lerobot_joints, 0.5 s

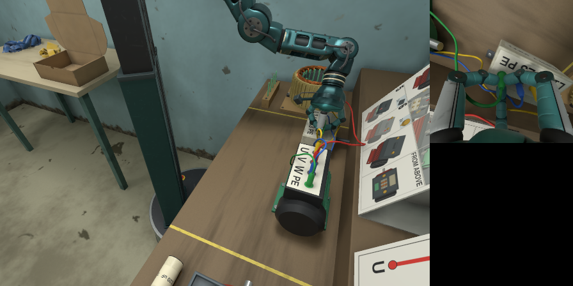R joints 24 25 57 -40 -92 -72, 433 -244 853, 1 -5 -100, 64 77 -3, 9, tips 0 -13 135, 11 7 136, -10 6 134. Torso joints 812. Base. Camera 14 -813 1355, 9 75 -65, 99 -16 -5
{"j1.pos": 24.3, "j2.pos": 25.3, "j3.pos": 56.7, "j4.pos": -40.4, "j5.pos": -92.4, "j6.pos": -71.5, "grip.pos": 6, "thumb_x.pos": 0.0, "thumb_y.pos": -12.8, "thumb_z.pos": 134.8, "index_x.pos": 11.5, "index_y.pos": 6.6, "index_z.pos": 135.6, "middle_x.pos": -10.1, "middle_y.pos": 5.8, "middle_z.pos": 134.5, "t1.pos": 811.9, "forward.pos": 0.0, "left.pos": 0.0, "turn_left.pos": 0.0}

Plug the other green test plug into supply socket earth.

{"j1.pos": 24.3, "j2.pos": 23.9, "j3.pos": 65.2, "j4.pos": -40.9, "j5.pos": -97.6, "j6.pos": -76.2, "grip.pos": 22, "thumb_x.pos": 0.0, "thumb_y.pos": -23.2, "thumb_z.pos": 137.1, "index_x.pos": 20.3, "index_y.pos": 12.0, "index_z.pos": 136.8, "middle_x.pos": -23.8, "middle_y.pos": 13.7, "middle_z.pos": 137.4, "t1.pos": 812.5, "forward.pos": 0.0, "left.pos": 0.0, "turn_left.pos": 0.0}
